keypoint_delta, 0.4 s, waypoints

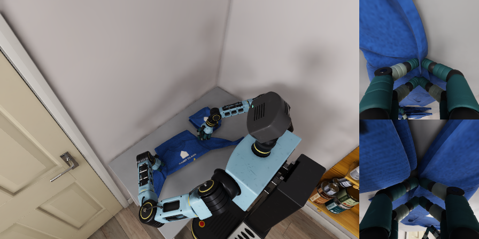R 133 1125 782, -35 92 -17, 45 0 -89, 0, tips 18 -8 129, 19 8 129, -19 5 128, -19 -5 128. L -147 1124 579, 24 92 31, -79 0 62, 0, tips 18 9 129, 19 -7 129, -19 -5 129, -19 5 128. Base. Camera 1146, -1 76 65, 100 2 0

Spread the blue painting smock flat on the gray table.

R500492498501501501501501501t500517491i500476486m500479487r500521487 L502492499498501499498501499t500482491i500524486m500524485r500477486 B499500500
